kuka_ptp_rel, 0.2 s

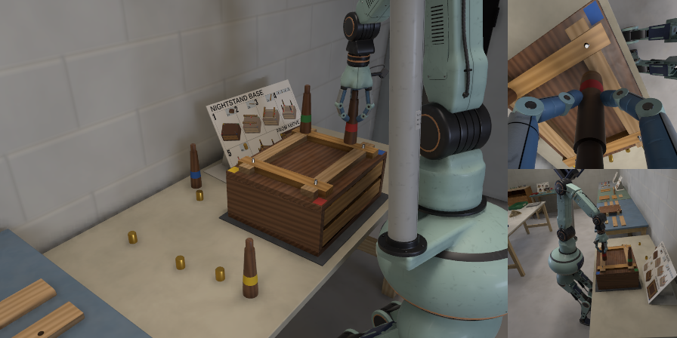R joints 15 -2 128 3 46 -153, 315 -85 297, 0 -1 -100, -73 69 -1, 24, tips 0 -21 146, 16 9 146, -17 10 146. Torso joints 255. Base. Camera -499 819 752, 73 -50 -47, -57 -82 -1

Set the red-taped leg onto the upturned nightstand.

PTP_REL {A1 -7.27, A2 -3.58, A3 4.21, A4 -1.39, A5 -1.09, A6 -4.96}
GRIP(9.1)
